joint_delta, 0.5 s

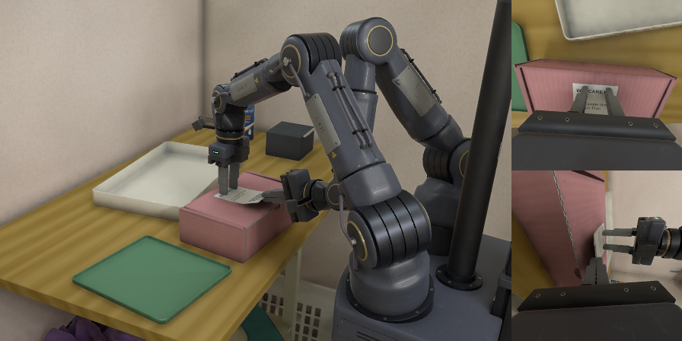R joints -49 55 3 130 65 -79 -111, 422 -5 944, 93 -14 -33, 34 1 94, 0. L joints -38 56 -23 72 0 63 25, 537 -4 937, 0 0 -100, 3 -100 0, 33. Torso joints 512. Base. Camera -207 1039 1504, 50 -78 -38, -83 -55 4

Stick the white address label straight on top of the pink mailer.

R469465544540577507490508 L502502500501500498499501 B500500500
